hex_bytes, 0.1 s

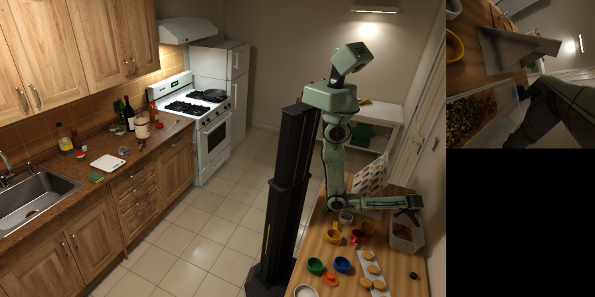R 1043 1078 1089, 57 82 -5, 8 1 100, 74, tips 19 -7 149, 19 119 150, 8 52 90, -13 49 79. Base. Camera 2085, 0 52 86, 100 -1 0

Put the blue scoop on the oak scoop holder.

78D90D86B7A88067A35B0800800800800800800800800800800800800800800800
